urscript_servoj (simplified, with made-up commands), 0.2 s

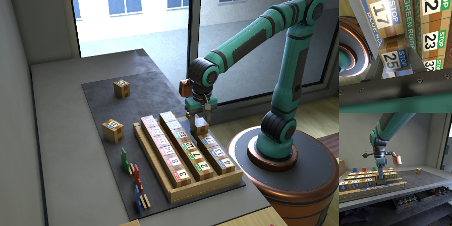R joints -34 -3 111 0 72 105, 511 312 104, 0 0 -100, 95 33 0, 49. Camera 677 1324 852, -4 -83 -56, -100 5 0
servoj([-0.5972, -0.0572, 1.9441, 0.0001, 1.2540, 1.8352])
rq_move(141)

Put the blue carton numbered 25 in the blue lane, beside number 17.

servoj([-0.6026, -0.0517, 1.9550, 0.0000, 1.2378, 1.8404])
rq_move(147)
